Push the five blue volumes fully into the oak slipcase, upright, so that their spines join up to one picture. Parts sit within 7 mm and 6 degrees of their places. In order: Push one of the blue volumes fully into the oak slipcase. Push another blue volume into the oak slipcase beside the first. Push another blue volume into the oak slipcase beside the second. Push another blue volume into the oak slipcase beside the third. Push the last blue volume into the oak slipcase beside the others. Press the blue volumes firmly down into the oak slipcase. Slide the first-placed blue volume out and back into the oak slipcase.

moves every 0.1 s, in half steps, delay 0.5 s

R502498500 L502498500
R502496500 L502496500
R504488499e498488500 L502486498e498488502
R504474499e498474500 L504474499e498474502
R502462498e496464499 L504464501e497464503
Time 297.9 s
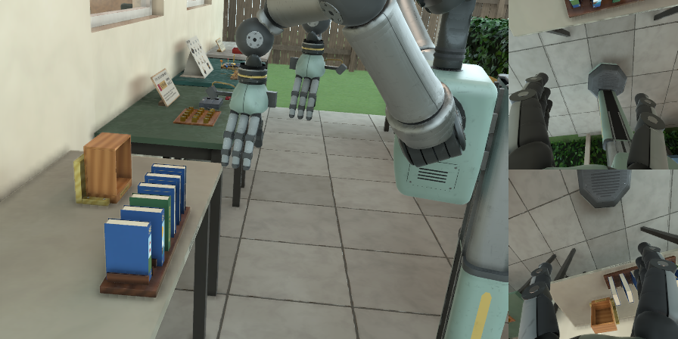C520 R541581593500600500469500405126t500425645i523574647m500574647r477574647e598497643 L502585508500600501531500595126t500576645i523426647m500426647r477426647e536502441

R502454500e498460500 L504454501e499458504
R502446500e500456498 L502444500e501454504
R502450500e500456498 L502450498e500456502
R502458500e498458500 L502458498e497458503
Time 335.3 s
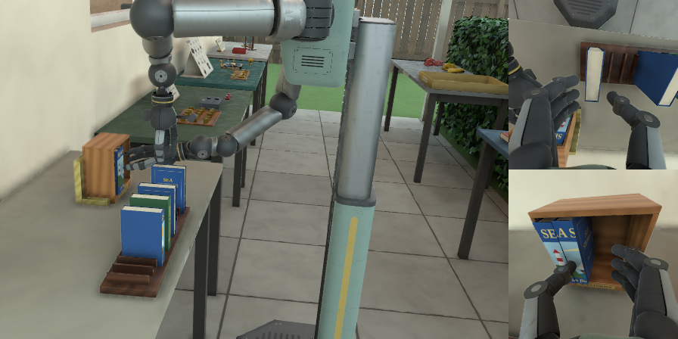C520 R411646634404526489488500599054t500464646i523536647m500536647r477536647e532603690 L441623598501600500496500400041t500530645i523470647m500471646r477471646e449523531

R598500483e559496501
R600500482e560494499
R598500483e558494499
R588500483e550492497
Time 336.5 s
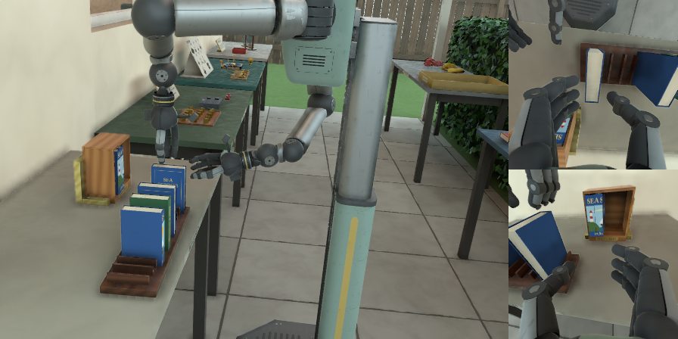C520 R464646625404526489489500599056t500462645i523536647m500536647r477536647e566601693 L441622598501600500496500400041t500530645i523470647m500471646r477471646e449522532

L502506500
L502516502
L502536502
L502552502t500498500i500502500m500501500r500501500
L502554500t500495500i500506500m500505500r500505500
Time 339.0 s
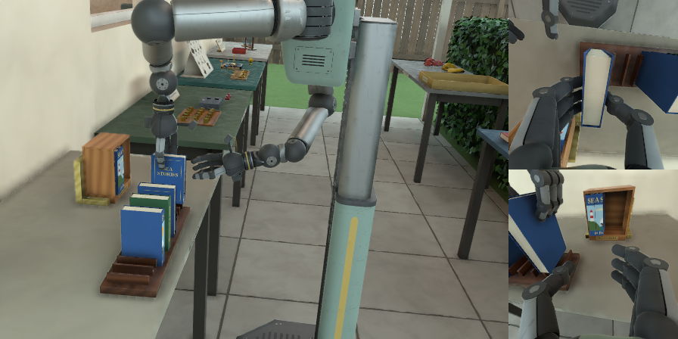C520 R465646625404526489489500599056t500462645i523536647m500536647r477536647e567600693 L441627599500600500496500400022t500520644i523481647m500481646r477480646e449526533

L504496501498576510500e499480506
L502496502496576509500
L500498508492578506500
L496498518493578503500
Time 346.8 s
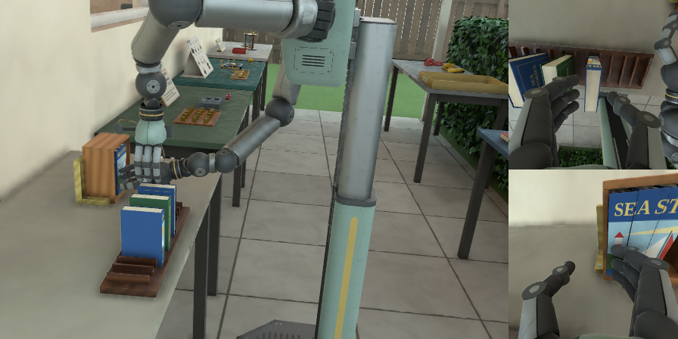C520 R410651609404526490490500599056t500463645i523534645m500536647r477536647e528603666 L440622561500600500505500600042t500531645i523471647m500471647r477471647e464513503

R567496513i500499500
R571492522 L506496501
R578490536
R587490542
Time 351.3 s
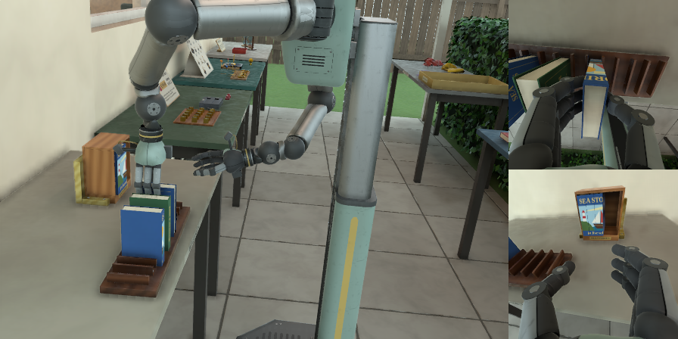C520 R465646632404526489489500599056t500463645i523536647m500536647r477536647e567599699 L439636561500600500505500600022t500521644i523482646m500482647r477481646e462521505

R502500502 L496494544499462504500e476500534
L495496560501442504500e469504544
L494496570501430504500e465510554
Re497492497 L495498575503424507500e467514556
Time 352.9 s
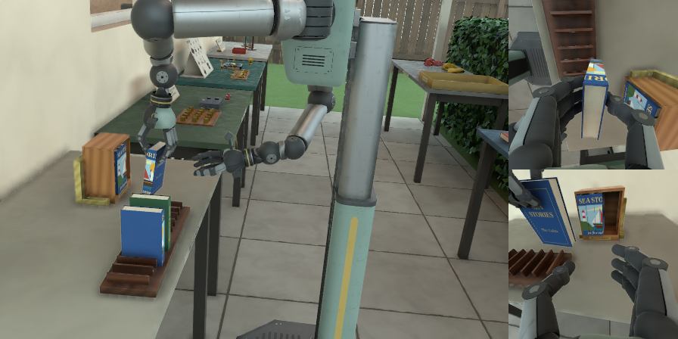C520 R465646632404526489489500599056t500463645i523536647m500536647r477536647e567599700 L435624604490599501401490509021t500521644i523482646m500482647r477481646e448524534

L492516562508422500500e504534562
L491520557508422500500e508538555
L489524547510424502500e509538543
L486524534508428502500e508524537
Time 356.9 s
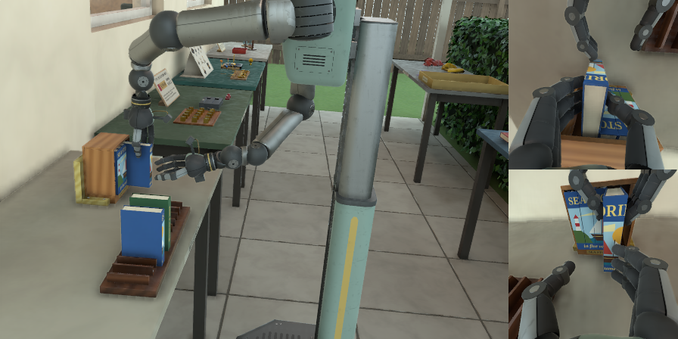C520 R433651631404526489489500599056t500463645i523536647m500536647r477536647e546604691 L415634640499600504493504400024t500522644i523481647m500481647r477480647e450534579

R463496502i500501500 Lt500509500i500492500m500490499r500490500
R450496503e460500495 L502498498t500506501m500494500r500494500
R448498503e456498496 L502494498
R448498503i500502500 L504476499
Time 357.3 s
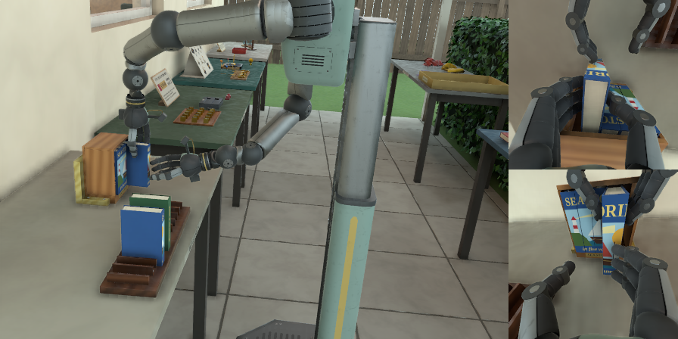C520 R431651631404526489489500599056t500463645i523535647m500536647r477536647e545604690 L413634640499600504494504400026t500524644i523480647m500479647r477479647e450534580

R452498502 L509456498
R461498501 L511440496e492462482
R467496501 L512434490e490446479
R475498501 L515450469e486450464
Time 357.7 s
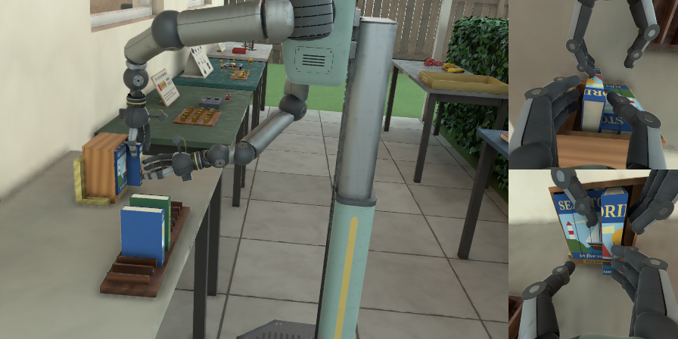C520 R423651631404526490489500599056t500463645i523535646m500536647r477536647e540604689 L413634640499600504494504400042t500531645i523472647m500471647r477471647e450534580

R484498498i500502501 L521476443500498498500e487462438
R485496493i500503502 L526492412e486476409
R485496486i500504503 L530500386498500498500e492488390
R485496484i500504503 L533504372e503494378
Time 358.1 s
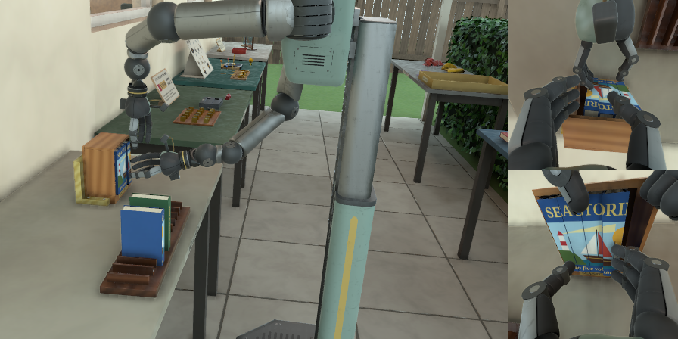C520 R413651632404526490489500599056t500463645i523535646m500536647r477536647e533603687 L414624640499600504494504400043t500531645i523471647m500471647r477471647e448529577

R487496487i500503503 L532504374498500498500e512492382
R496496491 L532504374e518492383
R510496492i500499503 L532504376e526494385
R531498497i500497502e502496509 L534504376498500498500e537494389
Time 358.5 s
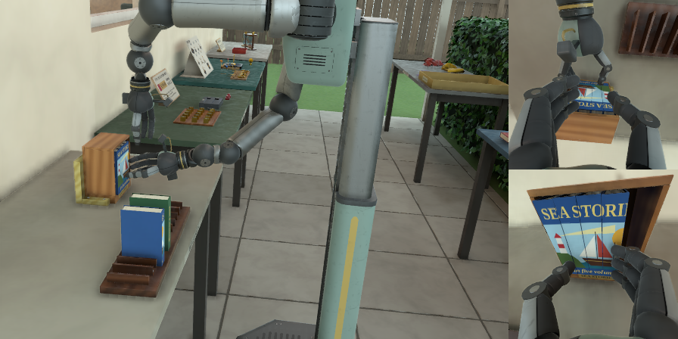C520 R412651632404526491490500600056t500463645i523535645m500536647r477536647e532603686 L419619626499600504494504400043t500531645i523471647m500471647r477471647e446520563

R553498500i500497501e533504526 L538504377
R569492511i500497499 L540500378498498500500
R578486520 L541498382
R584484527 L537500381498500500500
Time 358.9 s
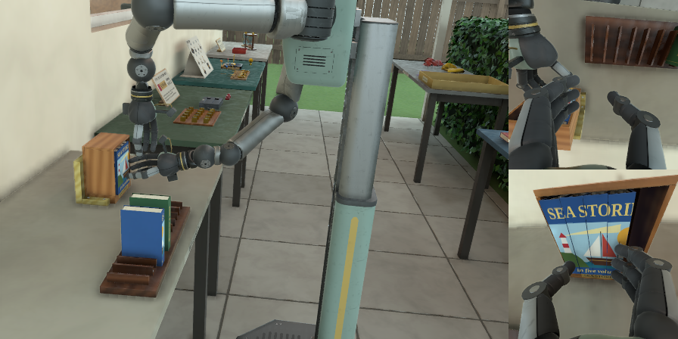C520 R413651630404525491491500600056t500463645i523540647m500536647r477536647e532604684 L426620598499600503494503400043t500531645i523471647m500471647r477471647e448518536

R589486534i500500499e558486550 L536504379
R587484534e556482550 L533502380
R581486531e554482543 L533502380496498499500
R561490522e539486529 L533502382
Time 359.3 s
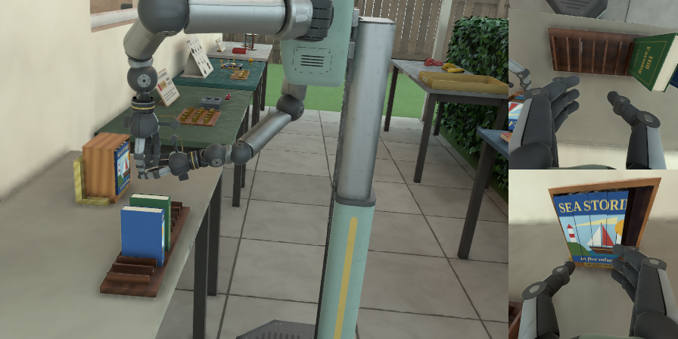C520 R424650631404526490489500599056t500463645i523536648m500536647r477536647e539604689 L433621571500600502495502400043t500531645i523471647m500471647r477471647e458518511

R536492514 L530502394
R515496507 L522502429
L511500468
L502498490
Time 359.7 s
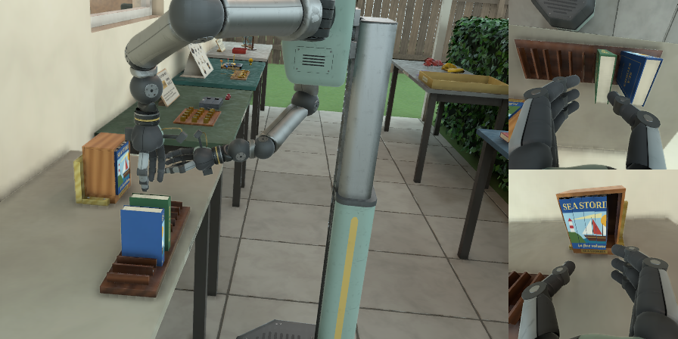C520 R445647638404527489489500599056t500463645i523536647m500536647r477536647e555600702 L441622540500600501495501400043t500531645i523471647m500471647r477471647e480518486

L500498498
hold
hold
R504498499
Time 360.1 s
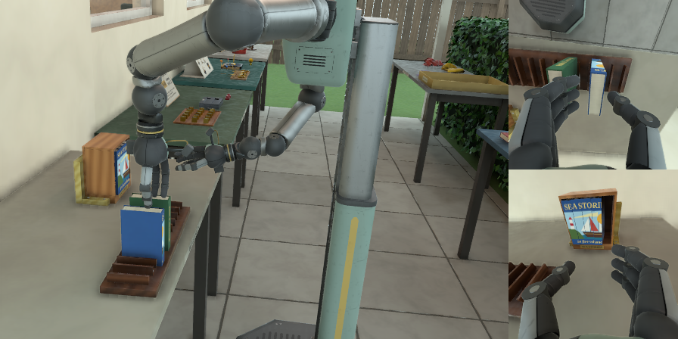C520 R450646640404526489489500599056t500463645i523536647m500536647r477536647e558599704 L446622524500600501496501400043t500531645i523471647m500471647r477471647e493519479

hold
hold
hold
L503498505
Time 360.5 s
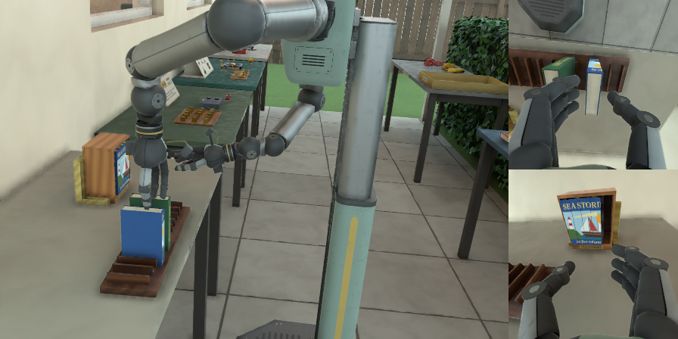C520 R449646640404526489489500599056t500463645i523536647m500536647r477536647e558599704 L446622523500600500496500400043t500531645i523471647m500471647r477471647e494519478

R503500505 L503498507
hold
hold
hold
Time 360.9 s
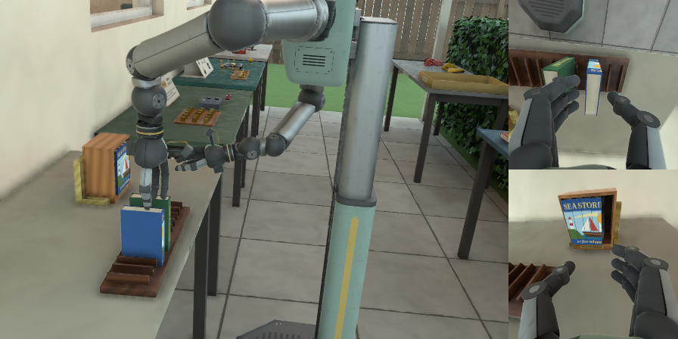C520 R449646640404526489489500599056t500463645i523536647m500536647r477536647e558599704 L446622523500600500496500400043t500531645i523471647m500471647r477471647e494519478

L500504502
R502498500 L498514502
L497536503
L497552503t500497500i500502500m500503500r500502500
L500552502t500494500i500506500m500506500r500506500
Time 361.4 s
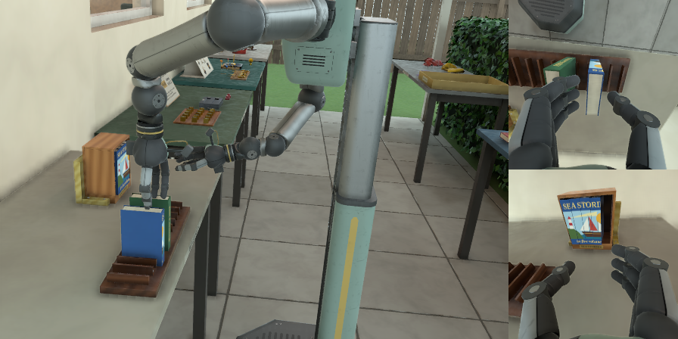C520 R449646640404526489489500599056t500463645i523536647m500536647r477536647e558599704 L446623524500600500496500400043t500531645i523471647m500471647r477471647e494519478

L502542502t500491500i500509500m500509500r500509500
L502522500t500492500i500510500m500506500r500511500
L502506500t500494500i500506500m500506500r500505500
Lt500500499i500506500m500506500r500506500
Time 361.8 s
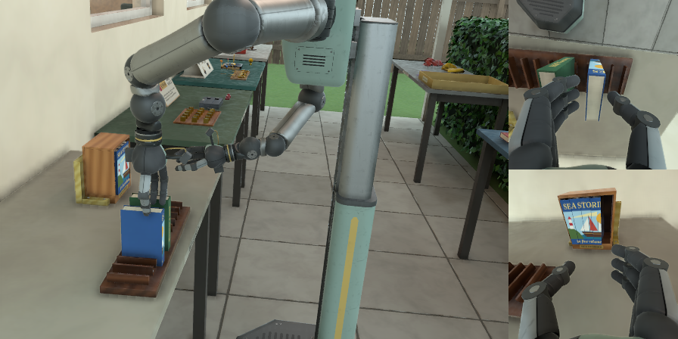C520 R449646640404526489489500599056t500463645i523536647m500536647r477536647e558599704 L445630524500600500496500400042t500531645i523471647m500471647r477471647e491521480

L503498503i500501500m500506500r500501500
Lt500497499i500501499m500501499
Lt500484495i500505498m500505498r500505498
Lt500473490i500512496m500510496r500512496
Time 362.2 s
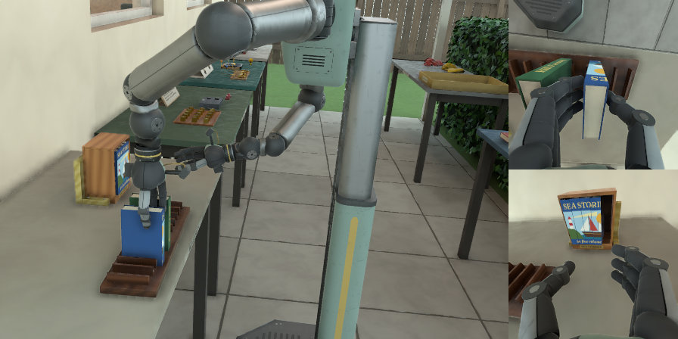C520 R449646640404526489489500599056t500463645i523536647m500536647r477536647e558599704 L445636524500600500496500400027t500524645i523480647m500479647r477480647e489523481

Lt500468485i500517494m500515494r500516494
Lm500516493r500517493
L502492502
L502472502m500516494
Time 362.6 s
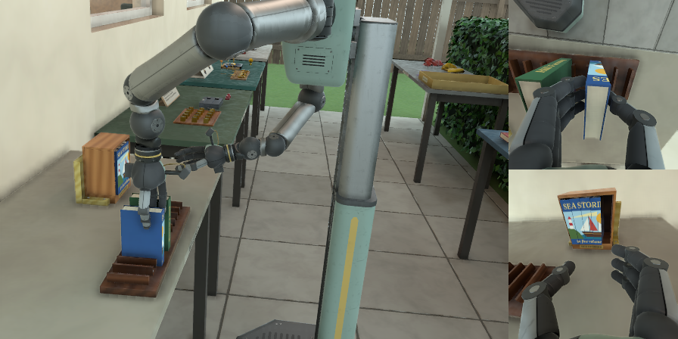C520 R449646640404526489489500599056t500463645i523536647m500536647r477536647e558599704 L445636524500600500496500400025t500525645i523482647m500482647r477481647e489523481

L500450502i500517493
L497440503
L489442504
L454460506e468482515
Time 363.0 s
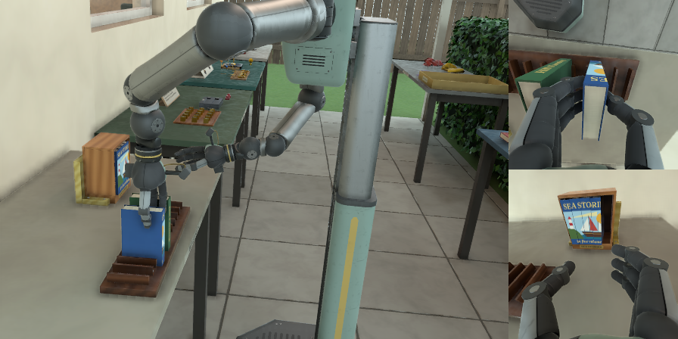C520 R449646640404526489489500599056t500463645i523536647m500536647r477536647e558599704 L445636524500600500496500400022t500521645i523482647m500482647r477482647e489523481

L417484506e440482538
L389496510
L382498512
L400496533
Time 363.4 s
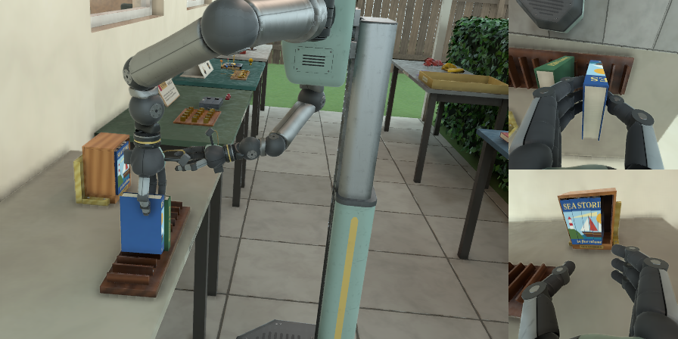C520 R449646640404526489489500599056t500463645i523536647m500536647r477536647e558599704 L444627524500600500496500400022t500521645i523482646m500482647r477482647e491521480

L431494558
L473494592499502504500
L500494617499502506500e454502551
L517496627499500506500e457502554
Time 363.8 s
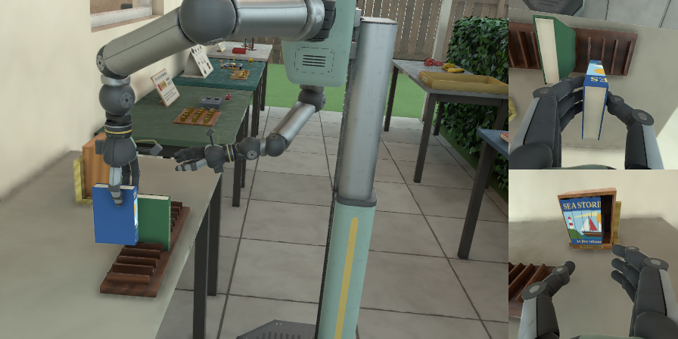C520 R449646640404526489489500599056t500463645i523536647m500536647r477536647e558599704 L425623525500600501496501400022t500521645i523482646m500482647r477482647e481518486

L522496628499500506500e458504558
L529496627501502504500e460506561
L530496624501502504500e460508567
L532498624501500504500e461512575
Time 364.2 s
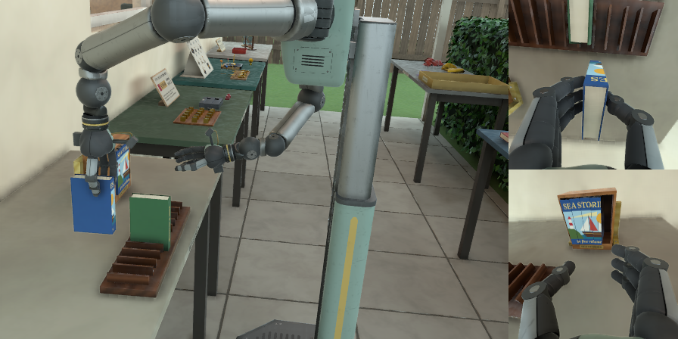C520 R449646640404526489489500599056t500463645i523536647m500536647r477536647e558599704 L412623541500600500495500400022t500521645i523482646m500482647r477482647e467519499

L529496625501500504500e463512584
L531496626501502504500e465510593
L529496625501502504500e469510600
L523500624501500506500e477514603
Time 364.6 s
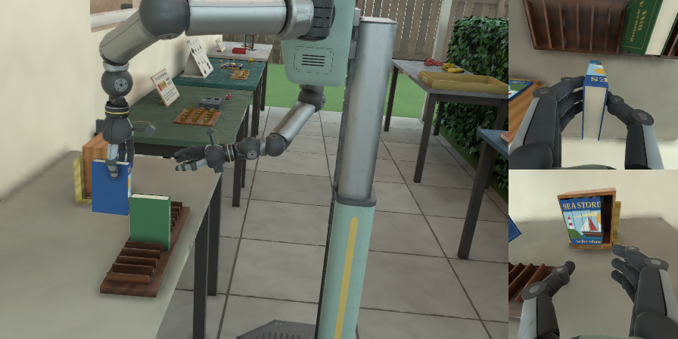C520 R449646640404526489489500599056t500463645i523536647m500536647r477536647e558599704 L418623572496600500494500400022t500521645i523482646m500482647r477482647e456520515

Re496500499 L517504625501500506500e483516613
L513518626501502504500e490522619
L511532625501502504500e500532627
L508536627e512534630
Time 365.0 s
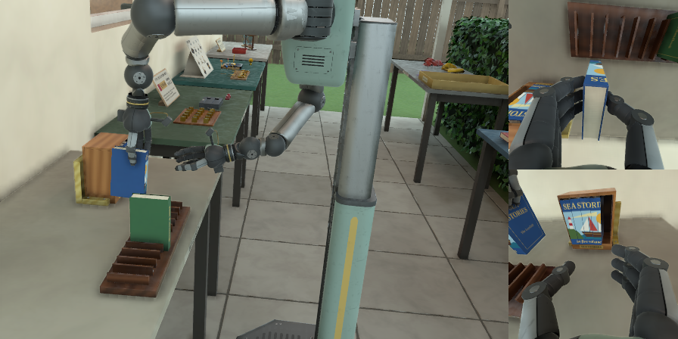C520 R449646640404526489489500599056t500463645i523536647m500536647r477536647e558599704 L423623596494600500494500400022t500521645i523482646m500482647r477482647e450522529

L510536617e522532622
L508526582
L505510540
L502504517
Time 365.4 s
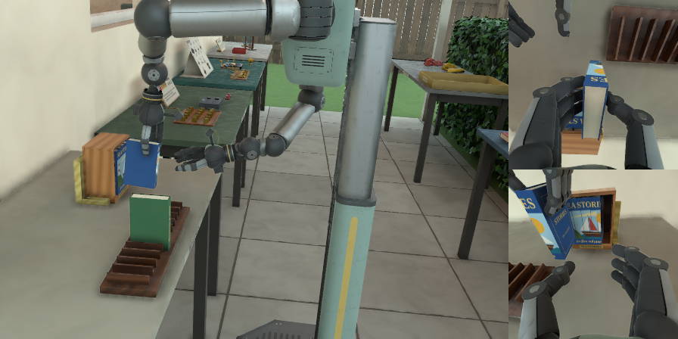C520 R449646640404526489489500599056t500463645i523536647m500536647r477536647e558599704 L426627623491600500493500400022t500521645i523482646m500482647r477482647e446525554

L501500513
L500498508
L499498504
hold
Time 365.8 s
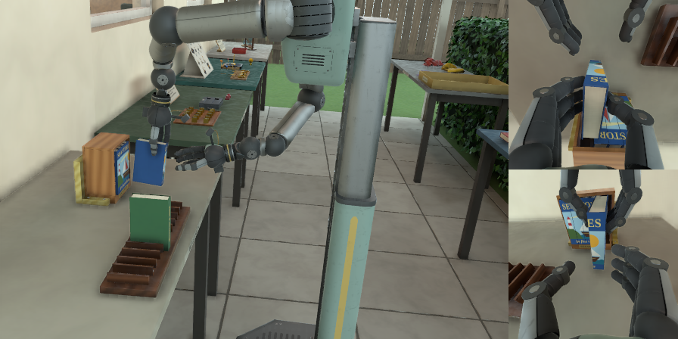C520 R449646641404526489489500599056t500463645i523536647m500536647r477536647e558599704 L428634646490600500493500400022t500521645i523482646m500482647r477482647e449532579

hold
hold
L501496496
hold
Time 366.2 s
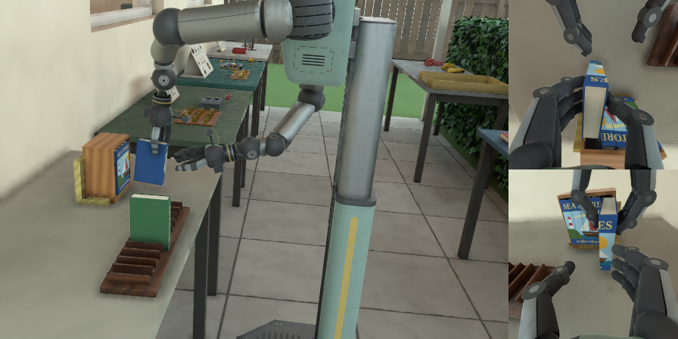C520 R449646640404526489489500599056t500463645i523536647m500536647r477536647e558599704 L428635648490600501493500400022t500521645i523482646m500482647r477482647e451533583

L501496494
L502496492
hold
hold
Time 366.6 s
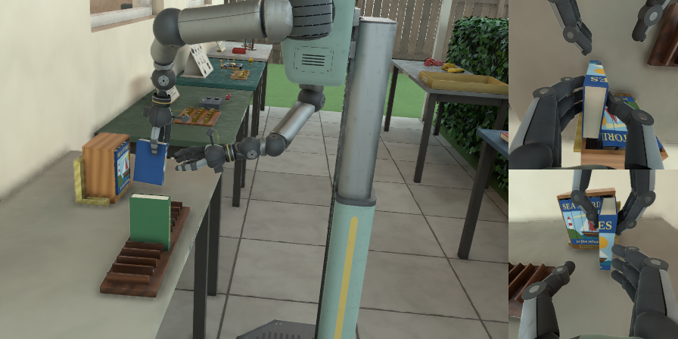C520 R449646640404526489489500599056t500463645i523536647m500536647r477536647e558599704 L427635648490600501493500400022t500521645i523482646m500482647r477482647e451533583

hold
L501496496
R500500498 L497498495502500500500
R497502495 L491498494504500499500
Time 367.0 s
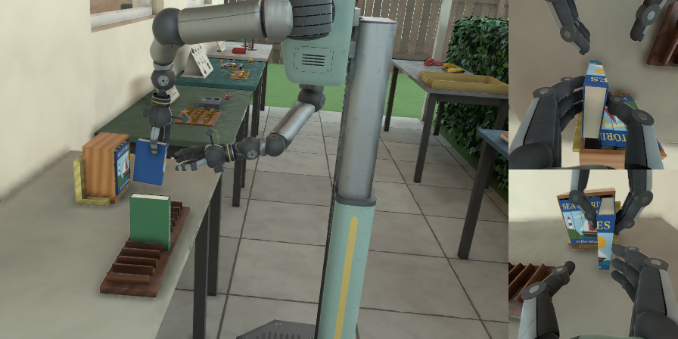C520 R449646640404526489489500599056t500463645i523536647m500536647r477536647e558599704 L427635648490599501493500400022t500521645i523482646m500482647r477482647e451533582

R491502494 L487496493505500497500
R486504491 L487496495t500471487r500518493
R482508490 L488496497
R480508489 L494496499
R480508489 L497496495
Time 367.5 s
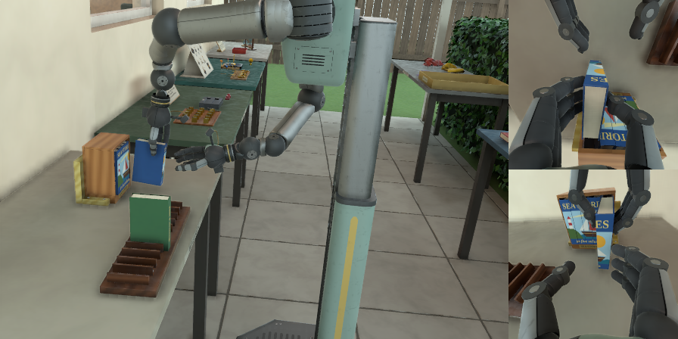C520 R449647640404526489489500599056t500463645i523536647m500536647r477536647e558599704 L426635647490600502493501400022t500521645i523482646m500482647r477482647e450533581

R482510490 L499496496
R482508490 L497498497
R480508489 L492498498
R482508490 L488500497
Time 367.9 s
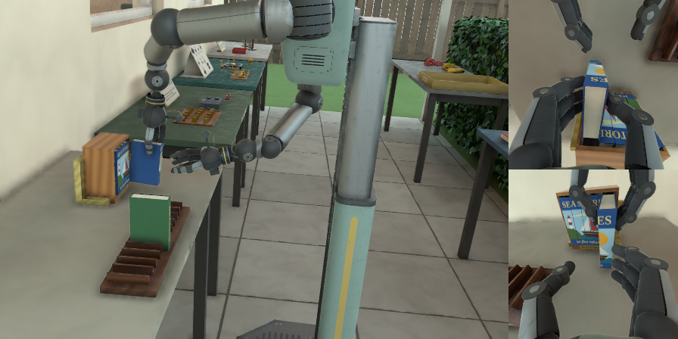C520 R445648639404526489489500599056t500463645i523536647m500536647r477536647e556600702 L423635647492600503493503400022t500521645i523482646m500482647r477482647e450533580

R487504493 L484500498500500500500
R489502495 L482498498501500496500
R482500498 L476494499500500492500
R473498500 L471494500498500489500t500478491i500513496m500512496r500514495
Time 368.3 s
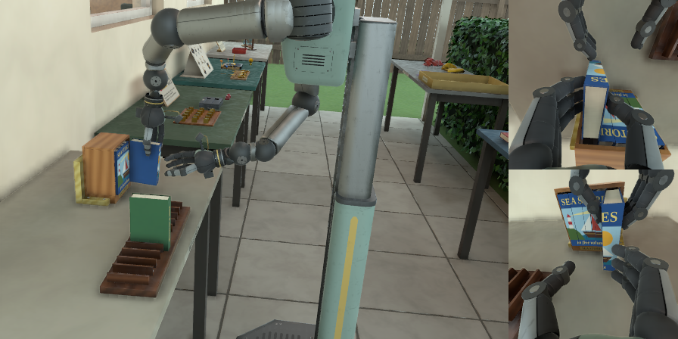C520 R441650637404526489489500599056t500463645i523536647m500536647r477536647e553601698 L422635647492600503493503400022t500521645i523482646m500482646r477482647e450533580

R473498500 L476494499498498491500t500492498i500505499m500504499r500505499
R480500500 L484496498499498496500t500501500i500499500m500499500r500499500
R488498499 L493498496500500498500
R494498499 Li500499500m500499500r500499500
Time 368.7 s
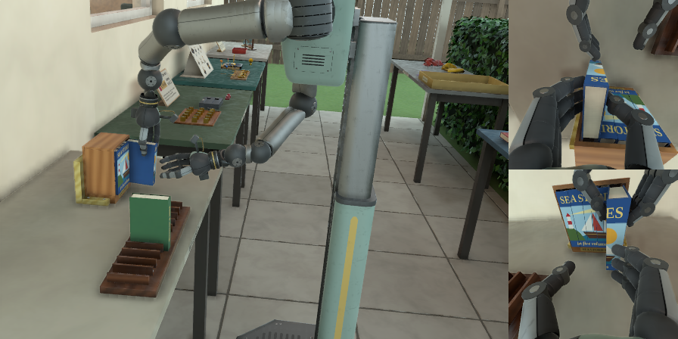C520 R437652636404526489489500599056t500463645i523536647m500536647r477536647e550602696 L418635647494600504493503400022t500521645i523482646m500482646r477482647e451533582

R488498497 Lt500500499
R476498499e476502499 Lt500502500i500497500m500497500r500498500
R463498502e466502498 Lt500507500i500493500m500493500r500492500
R450496503 L502496498t500510500i500491500m500491500r500490499
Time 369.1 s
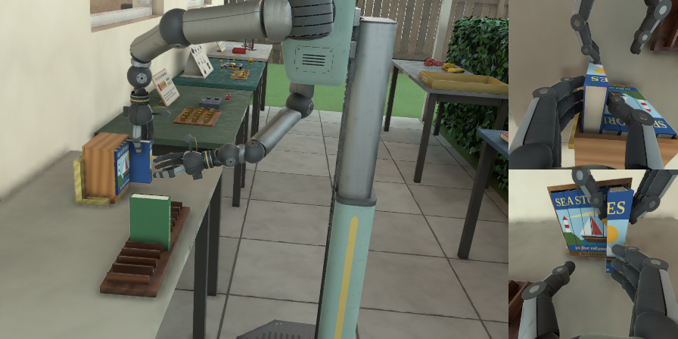C520 R432651636404526489489500599056t500463645i523536647m500536647r477536647e547603695 L415634647500600503493503400025t500523645i523481647m500480647r477480647e453534589

R444498502 L502488498t500507500r500493500
R444496502i500503502 L504476499t500503500m500497500
R451496501 L507454497
R457496501 L510434494t500499500e487452477
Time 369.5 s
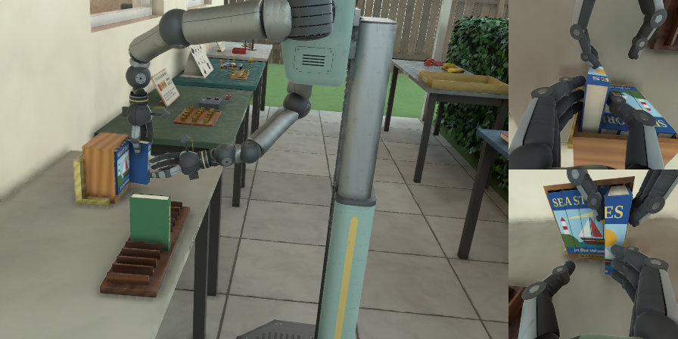C520 R428652636404526490489500599056t500463645i523534646m500536647r477536647e545603694 L414634647500600503493503400028t500525645i523479647m500479647r477478647e453534589

R467498501i500503501 L508430481r500501500e482440471
R473498500 L507434467e483440459
R482496498i500503501 L502446447e486444446
R484496498i500504502 L497452430e485450431
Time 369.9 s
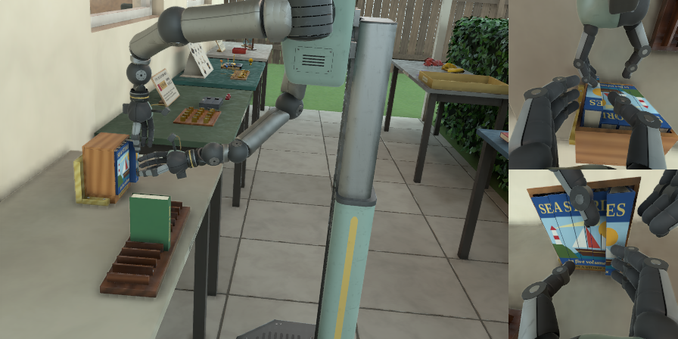C520 R418652637404526490490500599056t500463645i523534646m500536647r477536647e538603692 L415631647500600503493503400043t500532645i523471647m500471647r477470647e452532588

R488496497i500505502 L493456421e488460426
R498496498 L495456423
R521496497 L496462436
R550498495i500505502e528498521 L500472455
